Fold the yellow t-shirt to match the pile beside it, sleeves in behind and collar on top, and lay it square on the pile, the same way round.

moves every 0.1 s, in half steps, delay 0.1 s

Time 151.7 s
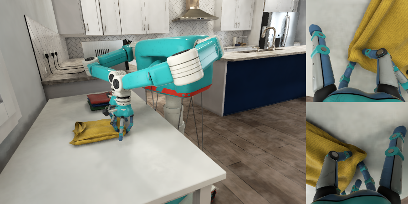C518 R451589457491599496600510501020t500476623i593500611m500509624r407500611e408525514 L462589425490599497400490499020t500525622i592500612m500492624r404500609e523517384

R498504501m500492501 Lm500508501
Rm500492500 Lt500501501m500508499
R498504501502500499500t500505498m500485495 L502504499t500487496i502500498m500520484r501500501
R496504500t500519492i500500499m500473477r499500499 Lt500475488i500500499m500534466r503500503
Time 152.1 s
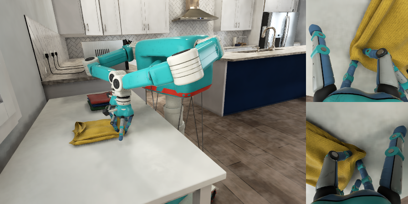C518 R451589457491599495600509501015t500475623i594500611m500504626r407500611e408525514 L463589425490599497400490499014t500526623i592500612m500499625r404500609e523517384

Rt500529483i498500502m500463458r502500501 Lt500469481i497500502m500538454r506500505
Rt500529481i496500503m500465454r504500503 Li497500503m500534461r507500505
R501502502t500527482i495500503m500466459r504500503 Li497500502m500533462r506500504
Ri495500503r503500502 Li498500501r505500504
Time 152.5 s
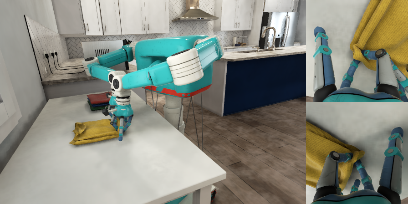C518 R450590457491599496600509501003t500481620i591500613m500497621r411500615e408526514 L462589425490599497401490499004t500522621i587500616m500505620r409500613e523517384

Rt500526483i494500504 Li498500501r506500504
Ri494500503r501500500 Li496500503
Ri494500503 Li495500503
Ri494500503 Li496500502r504500502
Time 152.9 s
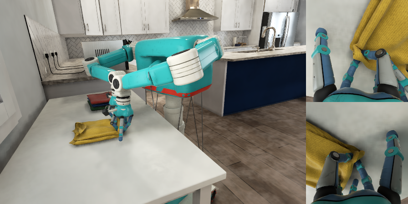C518 R450590457491599496600509501003t500481620i582500618m500498621r417500619e408526514 L462589425490599497401490499004t500522621i584500618m500505620r417500618e523517384

Ri495500503 L504502500i499500500r504500502
R498494501i495500502r497500498 L502496499i499500500r504500502
R496486500 L499490498i497500501r504500502
R495478498501500497500i498500501 L496482497501500497500i496500502
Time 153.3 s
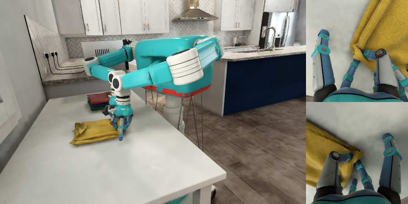C518 R450589457491600496600509501003t500481620i576500621m500497621r419500620e408525514 L462588425490599497400490499003t500522621i581500620m500505620r421500620e523516384

R495474498 L495476498501500497500i496500502r503500501
R493472499 L495474498
R493470499 L495472498501500497500i498500501
R492468498502500499500 L491468496
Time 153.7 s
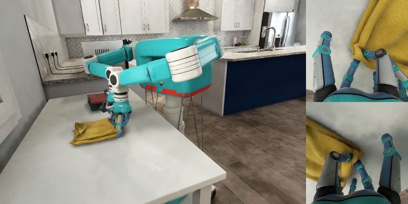C518 R449585457492600496600508501003t500481620i575500622m500497621r418500620e407523514 L461584424492600497400492499003t500522621i577500621m500505620r424500622e523514384

R492468498 L489468497501500497500
R489466497501500497500 L491468496
R489464497 L491466496499500498500
R489462497501500497500 L489462497499500498500
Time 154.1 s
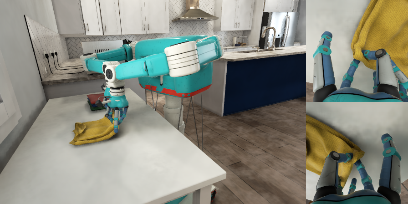C518 R446577456494600497600506501003t500481620i575500622m500497621r418500619e406519515 L459577423494600498400494499003t500522621i576500622m500505620r425500622e521511384

R488462495 L487462498501500497500
R486460496 L486462496
R486458496501500497500 L485462494501500497500
R486458496 L485460494
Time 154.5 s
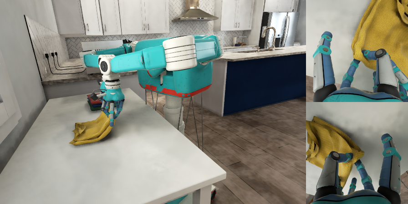C518 R443569455495600498600505501003t500481620i575500622m500497621r418500619e405515516 L456570422495600498400495499003t500522621i576500622m500505620r425500622e520507385

R485460494 L484458495501500497500
R483458494 L483458494
R481456495501500497500 L480456493
R478456494 L479458491501500497500
